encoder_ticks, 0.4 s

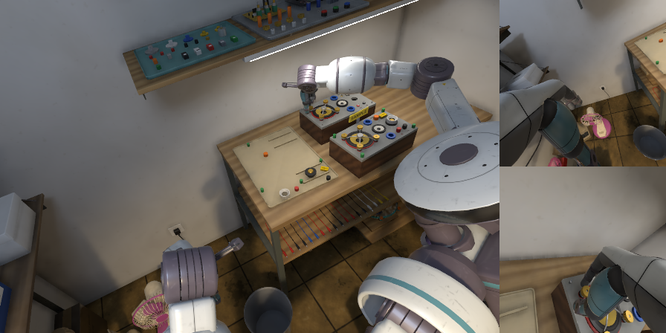R joints 144 51 -106 85 64 -92 95, 881 -453 141, 0 0 -100, 44 -90 0, 16, tips 22 33 153, 23 84 155, 9 54 93. L joints 39 81 40 129 88 -99 33, 514 457 292, 0 0 -100, -100 0 0, 119, tips 21 14 152, 30 -130 154, 6 -130 154. Torso joints 271. Base. Camera 130 503 944, 59 -42 -69, -69 -71 -16
3685,2631,844,3013,2774,997,3133,16,22,33,153,23,84,155,9,54,93,2495,2975,2506,3514,3049,924,2429,119,21,14,152,30,-130,154,6,-130,154,271,0,0,2048

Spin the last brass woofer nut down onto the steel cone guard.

3692,2670,844,3030,2768,1003,3113,15,22,33,153,22,83,154,9,54,93,2497,2976,2507,3512,3051,923,2428,119,21,14,152,30,-130,154,6,-130,154,269,0,0,2048
